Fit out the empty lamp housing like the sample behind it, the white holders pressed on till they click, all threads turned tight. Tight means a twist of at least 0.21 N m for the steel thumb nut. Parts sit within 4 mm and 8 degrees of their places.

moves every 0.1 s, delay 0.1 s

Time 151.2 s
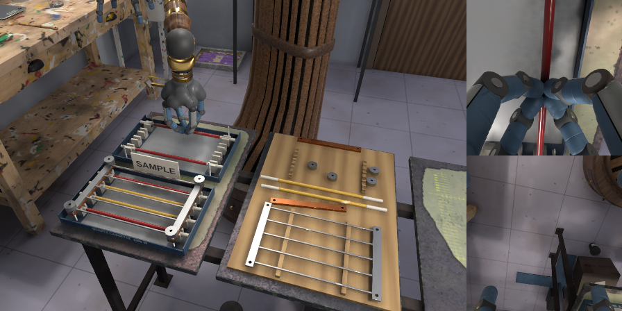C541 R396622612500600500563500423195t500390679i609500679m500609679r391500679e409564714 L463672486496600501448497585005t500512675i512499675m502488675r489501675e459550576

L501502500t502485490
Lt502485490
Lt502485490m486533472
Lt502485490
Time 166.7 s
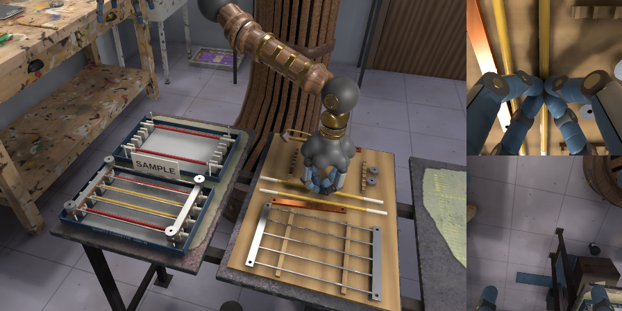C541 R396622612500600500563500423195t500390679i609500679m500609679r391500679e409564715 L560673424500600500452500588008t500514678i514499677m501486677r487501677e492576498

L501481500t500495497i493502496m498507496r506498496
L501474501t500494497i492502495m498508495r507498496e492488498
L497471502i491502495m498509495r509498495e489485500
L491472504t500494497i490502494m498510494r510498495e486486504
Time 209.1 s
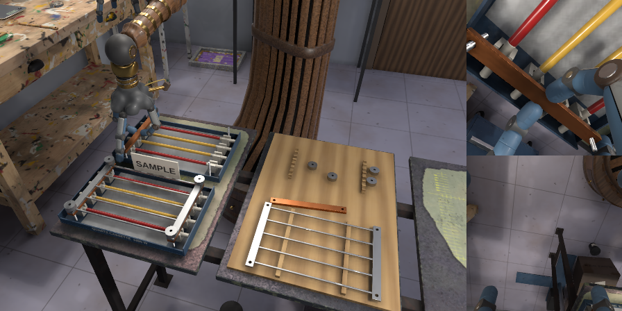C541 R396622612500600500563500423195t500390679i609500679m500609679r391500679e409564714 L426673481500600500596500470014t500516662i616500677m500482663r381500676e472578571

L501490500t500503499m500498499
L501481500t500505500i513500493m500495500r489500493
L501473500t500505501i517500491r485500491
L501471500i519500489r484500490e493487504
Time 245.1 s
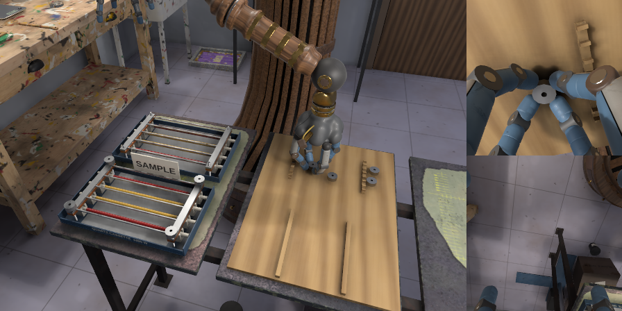C541 R396622612500600500563500423195t500390679i609500679m500609679r391500679e409564715 L559674448500600499402500481023t500522680i523500679m500479680r477500679e480557497

Lt500497499i498500499m500504498r501500499
L501498500t500491496i490500494m500512494r508500495
L501494500t500486494i482500490m500520490r515500491
L501485500t500484492i478500488m500523487r520500489
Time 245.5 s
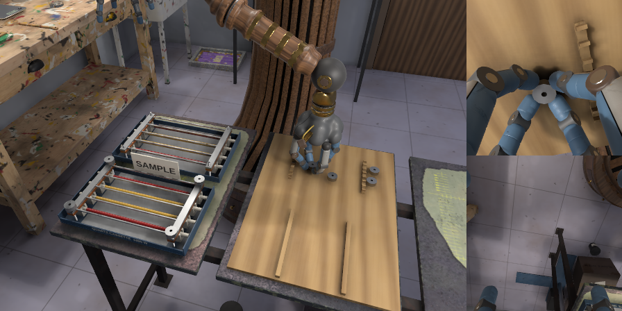C541 R396622612500600500563500423195t500390679i609500679m500609679r391500679e409565715 L559674448500600500402500481021t500521679i521500679m500480679r480500678e480557497

L501475500i480500489
L499468500
L494467501500498500500m501522487e489476502
L485473502500497500500i481501489e486474507
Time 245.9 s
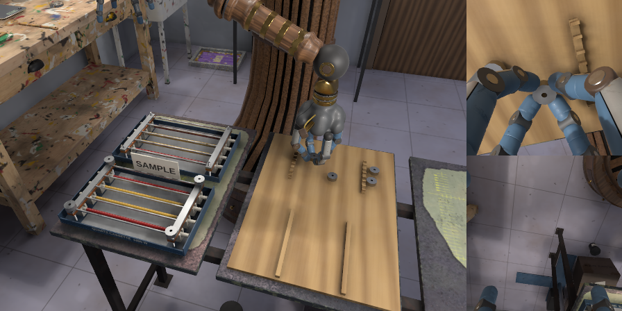C541 R396622612500600500563500423195t500390679i609500679m500609679r391500679e409564715 L558665448500600499402500481020t500520679i520499678m499480679r480500678e477552497

L475481502501497500500
L464490503501497500500
L454496504500497500500
L448499505500496500500
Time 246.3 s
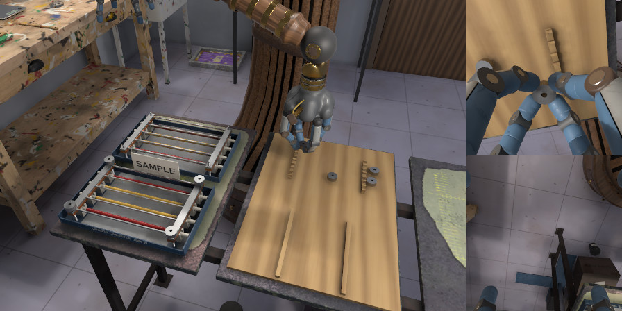C541 R396622612500600500563500423195t500390679i609500679m500609679r391500679e410564715 L547656449500600499403500476020t500520679i520499678m499480679r480500678e470542503

L447500506501495500500
L447500506501494500500e484479527
L448500505500493500500i481502489m502522488r519499489
L448500504500492501500
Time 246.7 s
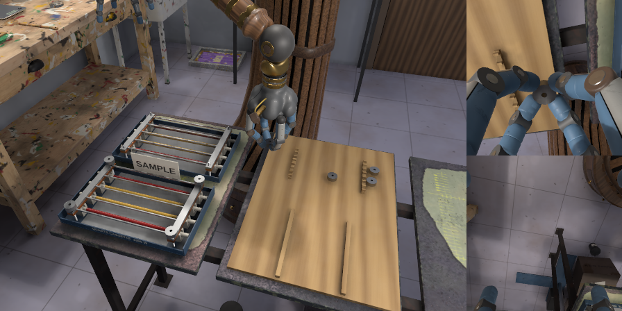C541 R396623612500600500563500423195t500390679i609500679m500609679r391500679e410564715 L524656451501600500405501469020t500520679i520500678m499480679r480500678e462534516

L448500505500492501500
L448499505500491501500
L447499505500489501500e493485519
L448500505500489500500e494487518
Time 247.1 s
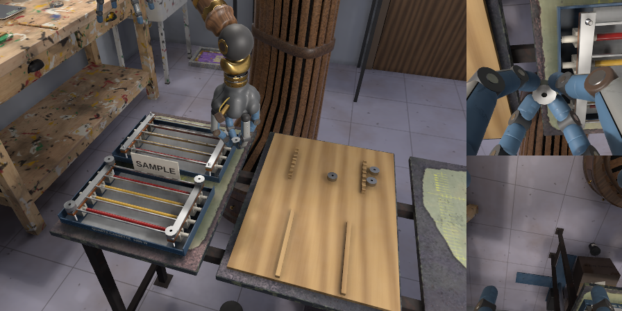C541 R396622612500600500563500423195t500390679i609500679m500609679r391500679e409564715 L497656453500600500411500455020t500520679i520500678m500480679r480500678e456525529

L447499505500489500500e495492518
L448499505500489501500e496494516
L448499505500490501500e497497514
L448500505500491500500e498502512
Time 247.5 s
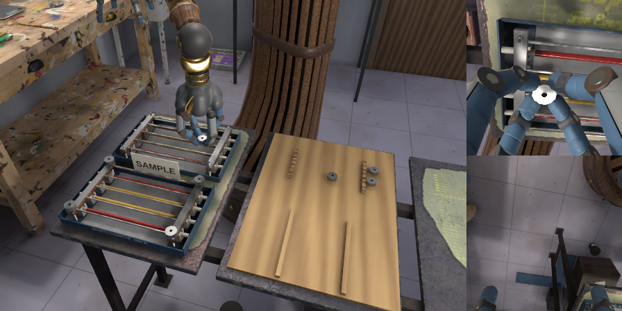C541 R396622612500600500563500423195t500390679i609500679m500609679r391500679e409564715 L476656455500600500418500442020t500520679i520500678m500480679r480500678e455522535

L448500505500492500500e498504513
L448499505500493501500e499505509
L447499505500493501500e500508507
L447499505499494501500e500509506
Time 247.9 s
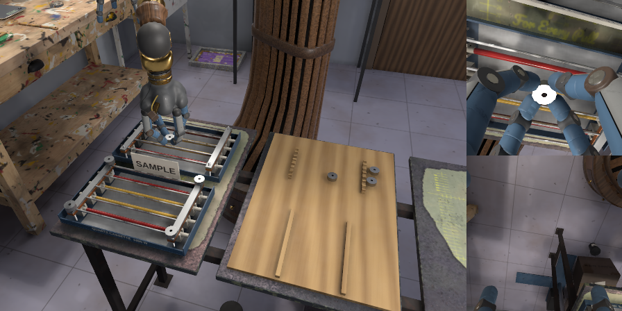C541 R396623612500600500563500423195t500390679i609500679m500609679r391500679e409565714 L453656457501600500426501433020t500520679i520500678m500480679r480500678e454523540

L449503505499495501500e501514503
L453502504500496501500e502515499
L460502504500497501500e502515495
L472504503500498501500e502514494
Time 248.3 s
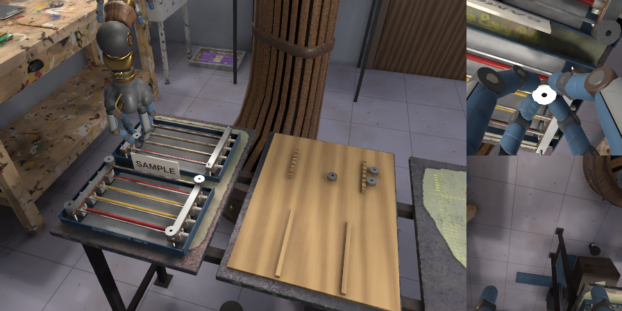C541 R396622612500600500563500423195t500390679i609500679m500609679r391500679e410564715 L430656458501600500432500427020t500520679i520500678m500480679r480500678e454528542

L482502502500498501500e502510495
L492501501500498501500e502506497
hold
hold
